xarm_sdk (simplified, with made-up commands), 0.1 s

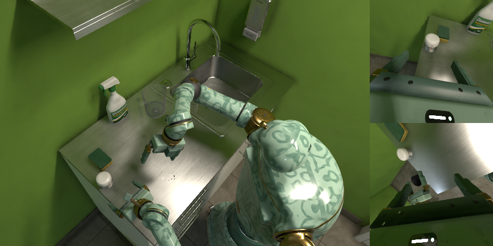R 491 -116 1132, 36 11 -93, -89 -26 -37, 110. L 630 -29 1018, 60 -61 -52, -71 -71 0, 108. Camera 475 347 1999, -9 -58 -81, -100 8 5
right.set_servo_cartesian([491.4, -115.7, 1132.2, -158.1, 0.2, -73.8])
right.set_gripper_position(847)
left.set_servo_cartesian([630.2, -28.9, 1018.3, 179.9, -58.8, -45.1])
left.set_gripper_position(832)

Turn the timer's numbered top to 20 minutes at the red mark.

finish()
